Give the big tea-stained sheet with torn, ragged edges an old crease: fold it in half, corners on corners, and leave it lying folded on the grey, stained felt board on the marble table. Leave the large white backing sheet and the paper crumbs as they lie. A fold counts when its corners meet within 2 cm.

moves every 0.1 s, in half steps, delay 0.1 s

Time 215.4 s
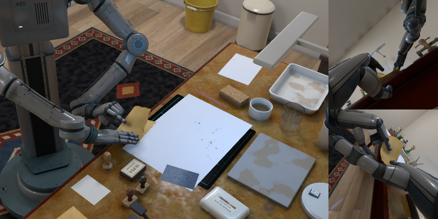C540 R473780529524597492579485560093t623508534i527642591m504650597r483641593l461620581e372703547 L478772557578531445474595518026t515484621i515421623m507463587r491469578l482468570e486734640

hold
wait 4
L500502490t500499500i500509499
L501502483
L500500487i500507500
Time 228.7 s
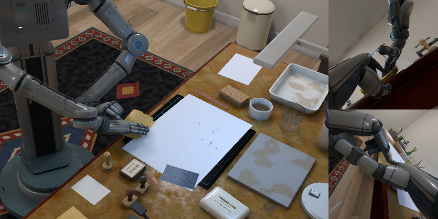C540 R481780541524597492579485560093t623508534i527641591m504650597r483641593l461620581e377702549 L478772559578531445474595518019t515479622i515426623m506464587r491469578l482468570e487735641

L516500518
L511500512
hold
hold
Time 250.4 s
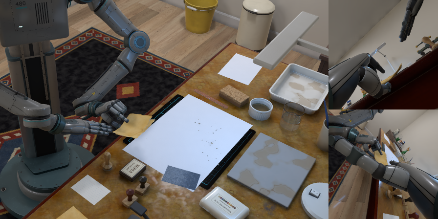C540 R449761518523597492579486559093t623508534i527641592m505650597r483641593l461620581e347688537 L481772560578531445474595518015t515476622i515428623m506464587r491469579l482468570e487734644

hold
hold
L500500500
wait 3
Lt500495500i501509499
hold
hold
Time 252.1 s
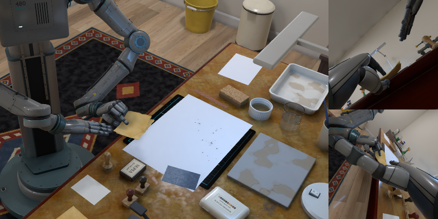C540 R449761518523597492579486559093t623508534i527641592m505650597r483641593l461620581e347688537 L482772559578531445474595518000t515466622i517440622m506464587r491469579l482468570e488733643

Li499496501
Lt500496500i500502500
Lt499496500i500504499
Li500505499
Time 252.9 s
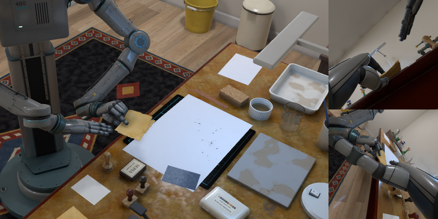C540 R449761518523597492579486559093t623508534i527641592m505650597r483641593l461620581e347688537 L482772559578531445474595518000t515460622i516440622m506463587r491469579l482468570e488733643

Lt500494499i500504499
Li500503499
Lt499494499i499498500
Li499496501
Lt499494499i499495501
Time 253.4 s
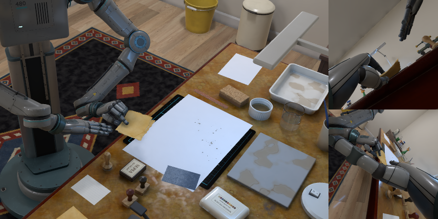C540 R449761518523597492579486559093t623508534i527641592m505650597r483641593l461620581e347688537 L482772559578531445474595518000t516458623i516439622m506462587r491469579l482468570e488733643

Lt500492496i500498500
Lt502476488i503517495m501502497r500501496l501500498
Lt499495499i500502500m500502499r500500499l500500501
Li499496501
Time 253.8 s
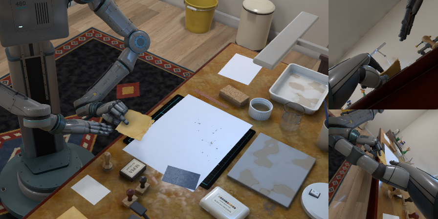C540 R449761518523597492579486559093t623508534i527641592m505650597r483641593l461620581e347688537 L482772559578531445474595518000t517453621i516439622m506462587r491469577l482468569e488733643

Lt500490495i501506499m500502498r500500499l500500501
Lt502471483i504525491m501502496r500501496l501500497
Lt505460473i507537483l502501496
Li506536482m501502496r500501496
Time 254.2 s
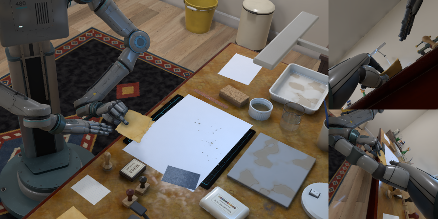C540 R449761518523597492579486559093t623508534i527641592m505650597r483641593l461620581e347688537 L482772559578531445474595518000t519453622i518440622m506463586r491469576l482468568e488733643

Lm500502496r500501496l502500496
L499500502m500502496r500501496l501501496
L499502502m500502496r500501496
L499502502r500501496l501501496
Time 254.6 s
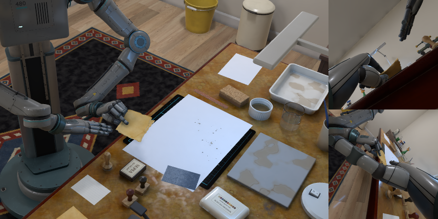C540 R449761518523597492579486559093t623508534i527641592m505650597r483641593l461620581e347688537 L482772560578531445474595518000t517452622i516439622m506463585r492470572l483470563e488733644

Lm501502496r500501496
L496500502r500501496
L496502502m501502496r500501496l500499498
Lr500500496
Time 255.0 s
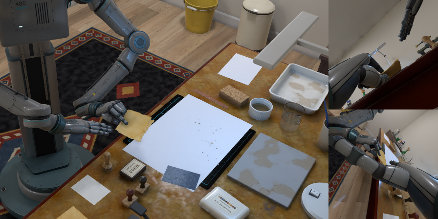C540 R449761518523597492579486559093t623508534i527641592m505650597r483641593l461620581e347688537 L481772560578531445474595518000t517452622i516439622m506463585r492472568l484470559e488734644

Lr500500496l500499499
L499500502l500499499
Lr500500497
L500500500
hold
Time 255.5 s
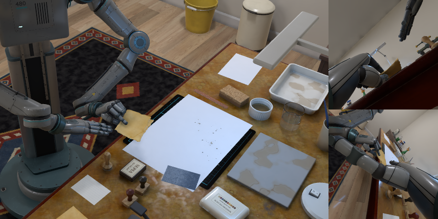C540 R449760518523597492579486559093t623508534i527641592m505650597r483641593l461620581e347688537 L481772560578531445474595518000t517452622i516439622m506463585r492472565l483469556e487734644

hold
hold
hold
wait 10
L500490500t503466477i506534484
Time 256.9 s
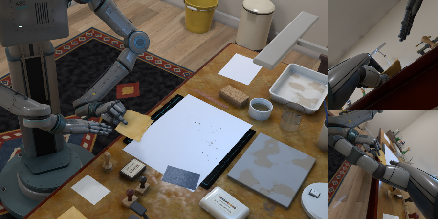C540 R449761518523597492579486559093t623508534i527641592m505650597r483641593l461620581e347688537 L481772560578531445474595518000t517452622i516439622m506463585r492472564l483469556e487734644

L500478500t502472483i505527489r500500498
L500464500t501476487i503523492
L502450501t501479489i503519494
L506434499503502503500t499481491i500517495m500502496
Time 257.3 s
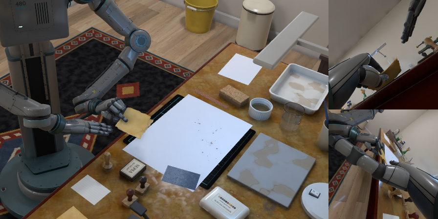C540 R449761518523597492579486559093t623508534i527641592m505650597r483641593l461620581e347688537 L481768560578531445474595518000t519452622i519439622m506463584r492472564l483469556e489732645

L513422497506504508500t497483491i493514495m500502496
L527420496508504512500t501484493i498514496m501501496
L541424495510504513500t502485493m501501496
L553434492510506513500t502486493i500513496m501501496
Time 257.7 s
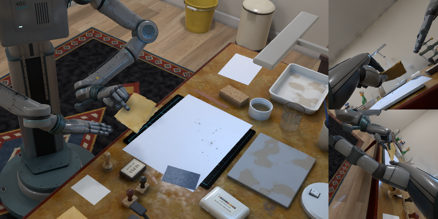C540 R449761518523597492579486559093t623508534i527641592m505650597r483641593l461620581e347688537 L484752560575538445469593522000t515452622i518439622m506464581r492472564l483469556e497722648

L562442491511506514500t502486494i500512497
L567450490511504514500t502487494m501501496
L571456489511504514500
L575464484510506513500i501511497
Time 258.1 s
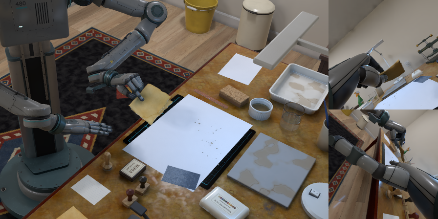C540 R449761518523597492579486559093t623508534i527641592m505650597r483641593l461620581e347688537 L497740558568550447461587531000t514452622i516439622m505464581r492472564l483469556e504706656

L578472484510504510500m501501496
L581482483506502508500
L583488480505502507500
L585492479505504507500
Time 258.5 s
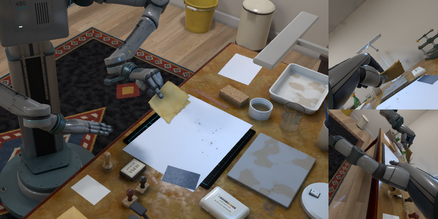C540 R449760518523597492579486559093t623508534i527641592m505650597r483641593l461620581e347688537 L513734555562559448455581537000t514452622i516439622m505464581r492472564l483469556e506696664

L582494479506504505500
L582494479505502504500
L583492480503502505500
L583492480505502507500e500502497
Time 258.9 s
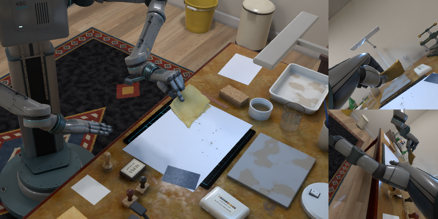C540 R449760518523597492579486559093t623508534i527641592m505650597r483641593l461620581e347688537 L531733550559563450452577541000t514452622i516439622m505464581r492472564l483469556e506692666

L578494481505500504500
L549498488503500503500
L517498495
hold
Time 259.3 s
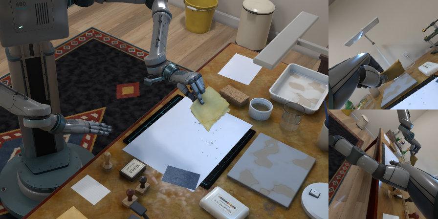C540 R450761518523597492579486559093t623508534i527641592m505650597r483641593l461620581e347688537 L546731547555567451449574544000t514452622i516439622m505464581r492472564l483469556e506692665

hold
hold
R500500500
L500502500
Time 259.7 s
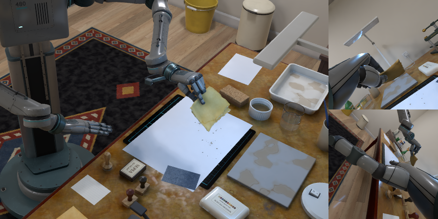C540 R449760518523597492579486559093t623508534i527641592m505650597r483641593l461620581e347688537 L546731547556567451449574544000t514452622i516439622m505464581r492472564l483469556e506692665

L500504500m501501496
hold
hold
hold
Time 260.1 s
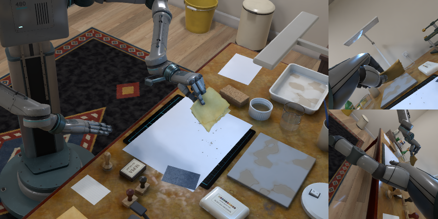C540 R449760518523597492579486559093t623508534i527641592m505650597r483641593l461620581e347688537 L547732547556567451449574544000t514452622i516439622m505464581r492472564l483469556e506693665

hold
L500498500
hold
R500498500e500502500 Le500506503
Re498506499
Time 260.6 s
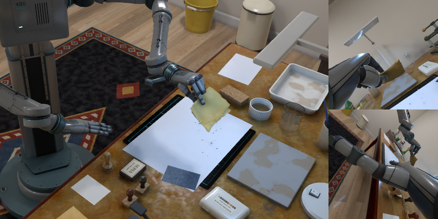C540 R449760518523597492579486559093t623508534i527641592m505650597r483641593l461620581e347688537 L547732547556567451449574544000t514452622i516439622m505464581r492472564l483469556e506693665

Re497506500 Le499514504
Re497506500 Le499516504
Re497510500 Le501518506
Re496512499 Le501520506
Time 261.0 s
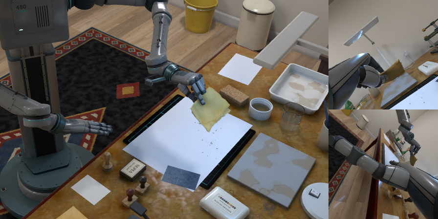C540 R449760518523597492579486559093t623508534i527641592m505650597r483641593l461620581e347689537 L547732547556567451449574544000t514452622i516439622m505464581r492472564l483469556e506695666

Re496514499 L500496500e499522507
Re496514499 Le499524507
R500498500e497516500 Le499528507
Re496518502 Le499532507
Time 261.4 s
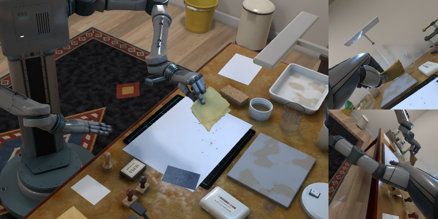C540 R449760517523597491579486559093t623508534i527641592m505650597r483641593l461620581e346692537 L547731547556567451449574544000t514452622i516439622m505464581r492472564l483469556e506700667

Re496520502 Le499534507
Re496520502 L500500500501500498500e499534507
Re496522502 L500498500e499534504
Re496522502 Le499538504
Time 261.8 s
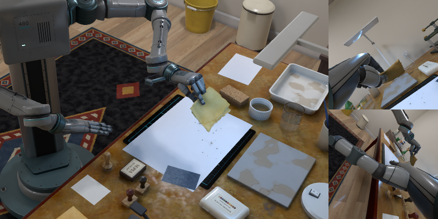C540 R449760517523597491579486559093t623508534i527641592m505650597r483641593l461620581e344696537 L547732547556567451450574544000t514452622i516439622m505464581r492472564l483469556e506707668

Re497522503 Le499538504
R500498500500498500500e497524503 Le499538504
Re497524503 Le500538503
R500500500e497522503 Le499536502
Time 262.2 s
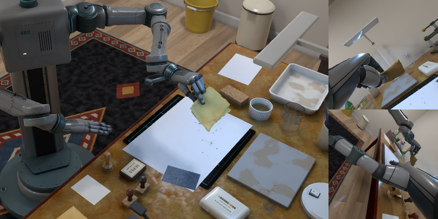C540 R449760517523597492579486560093t623508534i527641592m505650597r483641593l461620581e344701538 L547731547556567451450574544000t514452622i516439622m505464581r492472564l483469556e505716669

Re497520503 Le499534502
Re499518504 L500500500e500530500
Re499520504 Le500532500
Re499524504 Le500534500
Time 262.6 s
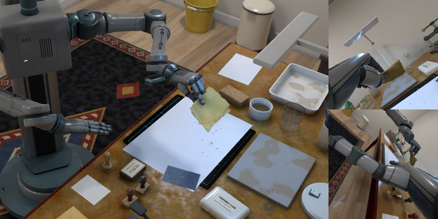C540 R449760517523597492579486560093t623508534i527641592m505650597r483641593l461620581e343706538 L547731547556567451450574544000t514452622i516439622m505464581r492472564l483469556e505723669

Re499524504 Le501536498
R500500500e499522504 Le500536497
Re501522506 L499502502e500534497
Re501524506 Le501536496
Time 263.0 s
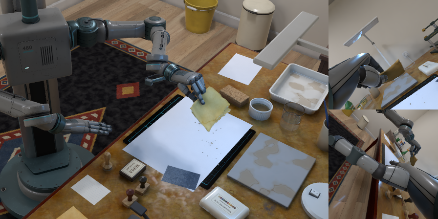C540 R449760517523597492579486560093t623508534i527641592m505650597r483641593l461620581e343711539 L547732547556567451449574544000t514452622i516439622m505464581r492472564l483469556e506731668

Re502520504 Le501532496
R500502500e500516503 Le501522496
Re500512503 Le500516497
L500500500
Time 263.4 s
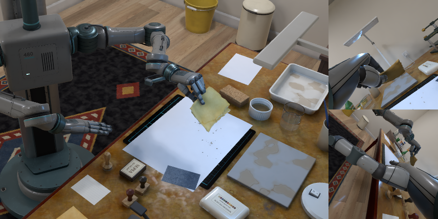C540 R449760517523597492579486559093t623508534i527641592m505650597r483641593l461620581e343715540 L547731547556567451449574544000t514452622i516439622m505464581r492472564l483469556e506737667

Re500506500 Le501510498
hold
hold
hold
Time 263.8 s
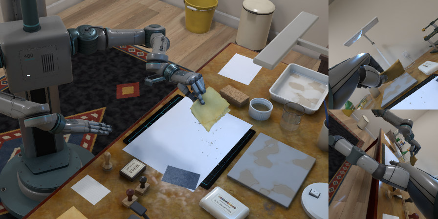C540 R449760517523597492579486559093t623508534i527641592m505650597r483641593l461620581e343716540 L547732547556567451449574544000t514452622i516439622m505464581r492472564l483469556e506739666

hold
L533508485498500499500
L565516471
L580522465497502497500
L579520467
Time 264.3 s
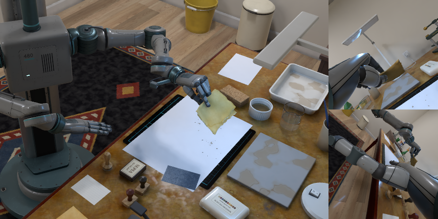C540 R449760517523597492579486559093t623508534i527641592m505650597r483641593l461620581e343716540 L553733544556567451450575544000t514452622i516439622m505464581r492472564l483469556e507740663

L577518470497500497500
L578518468497500497500
L576524467495500496500
L575530468
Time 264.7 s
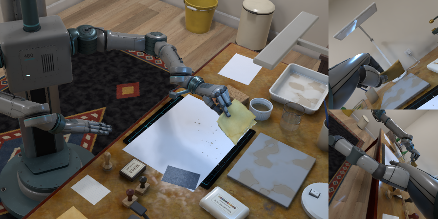C540 R449760517523597492579486559093t623508534i527641592m505650597r483641593l461620581e343716540 L570737537557565449451576543000t514452622i516439622m505464581r492472564l483469556e507742654

L574536470497500495500
L572540469
L567548469497498497500
L562552471497498497500
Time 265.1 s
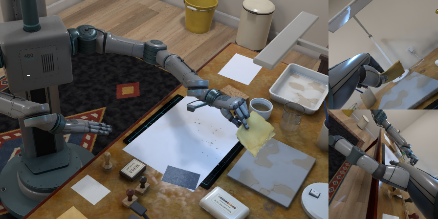C540 R449760517523597492579486559093t623508534i527641592m505650597r483641593l461620581e343716540 L586744530559562448454578542000t514452622i516439622m505464581r492472564l483469556e507745641

L556562473
L545564480500500500500
L524544489
L508516496
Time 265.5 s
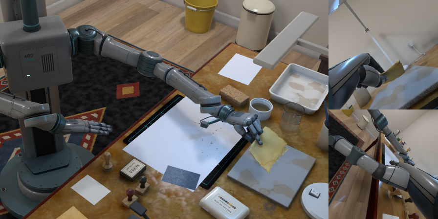C540 R449760517523597492579486559093t623508534i527641592m505650597r483641593l461620581e343716540 L598757525559561448454579541000t514452622i516439622m505464580r492472564l483469556e502748624

hold
hold
hold
hold
hold
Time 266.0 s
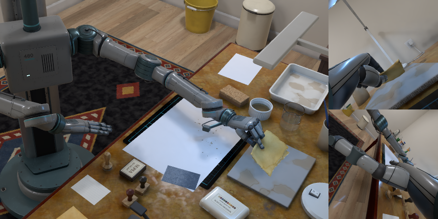C540 R449760517523597492579486559093t623508534i527641592m505650597r483641593l461620581e343716540 L599759524559561448454579541000t514452622i516439622m505464580r492472564l483469556e500749621

L499498502
hold
hold
hold
L501506498502500501500
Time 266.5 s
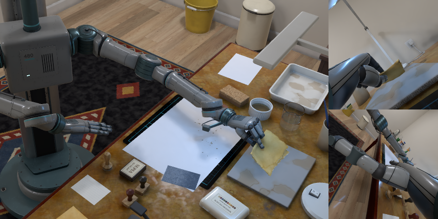C540 R449760517523597492579486559093t623508534i527641592m505650597r483641593l461620581e343716540 L599758525559561448454579541000t514452622i516439622m505464580r492472564l483469556e500749622

L501512498
L501516498502500504500
L501518498
L501514498502500501500
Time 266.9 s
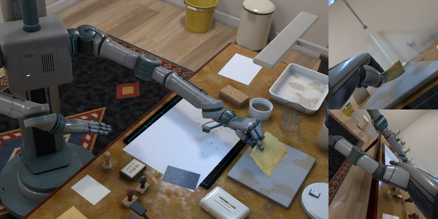C540 R449760517523597492579486559093t623508534i527641592m505650597r483641593l461620581e343716540 L599761524558563449453578542000t514452622i516439622m505464580r492472564l483469556e500749621

L501514498503500503500
hold
L502502501
hold
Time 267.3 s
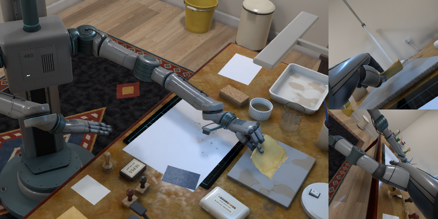C540 R449760517523597492579486559093t623508534i527641592m505650597r483641593l461620581e343716540 L600763524557564449452576543000t514452622i516439622m505464580r492472564l483469556e499748619

L500502500
hold
Lt502488494m501501497
Lt502495497i501507498m501501498r500500502l500500502
Lt501510500i500499500m501501503r500499505l500500508
Lt500519500i499494501m501500505r499498511l500499512
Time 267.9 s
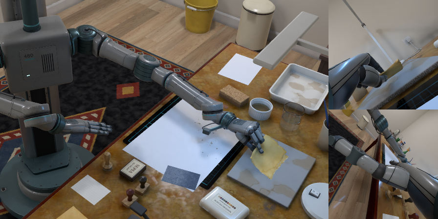C540 R449760517523597492579486559093t623508534i527641592m505650597r483641593l461620581e343716540 L600763524557565450452576543000t514452622i516439622m505464581r492472564l483469556e499748619

Lt499521500i499493501m501499505l500500507
Lt498515500m500499504r499499506
Lt500506500r500499503l500499502
Lm500500501r500499503l500499505
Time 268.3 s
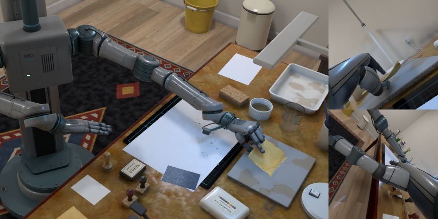C540 R449760517523597492579486559093t623508534i527641592m505650597r483641593l461620581e343716540 L600763524557565450452576543008t515472622i515433623m506464586r491470575l482469566e499748619

hold
Ll500499502
Ll500499502
hold
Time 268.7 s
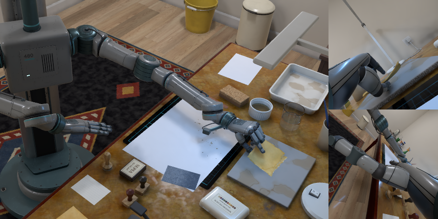C540 R449760517523597492579486559093t623508534i527641592m505650597r483641593l461620581e343716540 L600763524557565450452576543010t515473622i515432623m506464586r491469578l482468570e499748619

L499500502l500500501
L491502508
L483500517e523524555
L477498522
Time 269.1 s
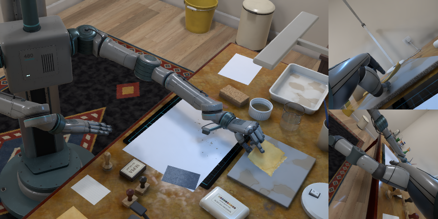C540 R449760517523597492579486559093t623508534i527641592m505650597r483641593l461620581e343716540 L599764525557565450451576543010t515473622i515432623m506464586r491469579l482468570e500749622

L474498523
L474496523
L478498521
L487500513
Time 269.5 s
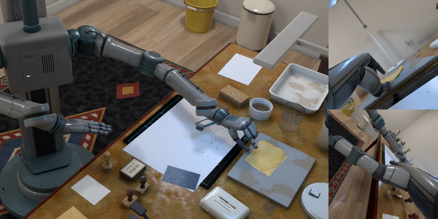C540 R449760517523597492579486559093t623508534i527641592m505650597r483641593l461620581e343717540 L593763530558564450452576543010t515473622i515432623m506464586r491469579l482468570e504753635

hold
hold
hold
hold
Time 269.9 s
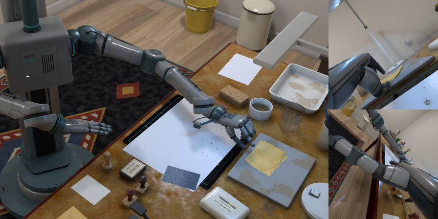C540 R449760517523597492579486559093t623508534i527641592m505650597r483641593l461620581e343717540 L592763531557565450451576543010t515473622i515432623m506464586r491469579l482468570e505753638

hold
L484468513t500509500i500491500
L466438529502500501500t500512500i500488500
L456428541503500503500i500489500
L452436543505500504500
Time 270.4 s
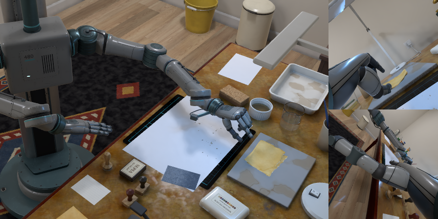C540 R449760517523597492579486560093t623508534i527641592m505650597r483641593l461620581e344717540 L587755535557565450451576543022t515481622i515424623m506464586r491469579l482468570e507749644

L452444543506500505500
L451446548505498504500
L447448552503498505500
L443454554
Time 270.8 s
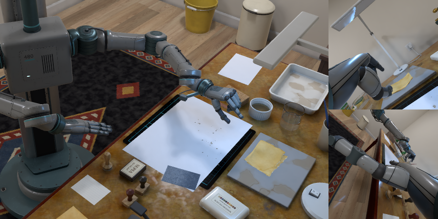C540 R449760517523597492579486559093t623508534i527641592m505650597r483641593l461620581e343717540 L576743545556568453448573544028t515485622i515420623m506464586r491469579l482468570e507742658

L443464554503500503500
L442470556503498503500
L439474559
L438476560
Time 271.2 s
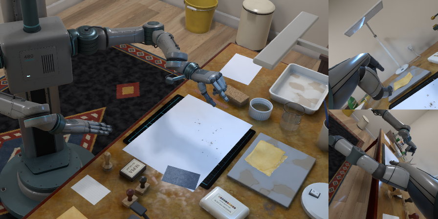C540 R449760517523597492579486559093t623508534i527641592m505650597r483641593l461620581e343717540 L563735557555570454446572544028t515485622i515420623m506464586r491469579l482468570e505739672

L437478562502500501500e472484562
L442480556503498503500e472482557
L465488533
R500500500 L488496511
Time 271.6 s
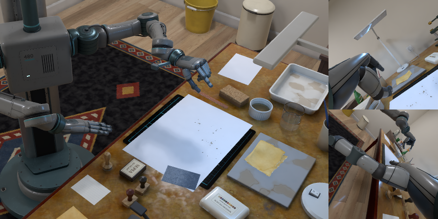C540 R449760518523597492579486560093t623508534i527641592m505650597r483641593l461620581e343717540 L551730569555571455445571544028t515485622i515420623m506464586r491469579l482468570e499735685

hold
hold
hold
hold
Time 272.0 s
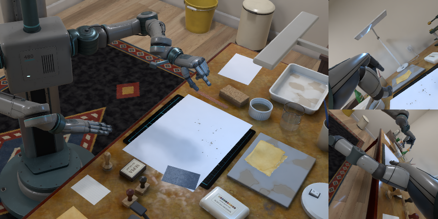C540 R449760518523597492579486559093t623508534i527641592m505650597r483641593l461620581e343717540 L550730570555571455445571545028t515485622i515420623m506464586r491469579l482468570e498735687

hold
hold
hold
hold
